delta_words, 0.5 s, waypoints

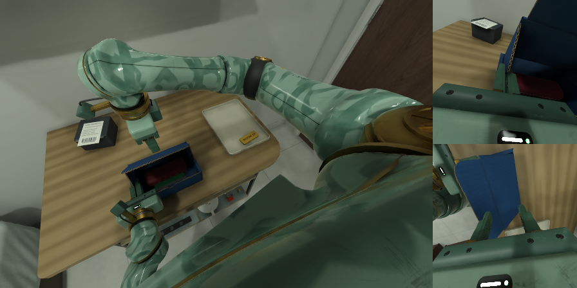R -172 361 273, -5 99 12, -45 -13 88, 54. L -255 513 212, -47 23 85, 88 -2 48, 2. Base. Camera 1403, 0 82 58, 100 0 0

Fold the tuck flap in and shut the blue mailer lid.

R right 1 down 54 near 36 tipaway 1 cw 1 tipleft 3 open 6 L up 1 tipaway 0 open 1 B500500500
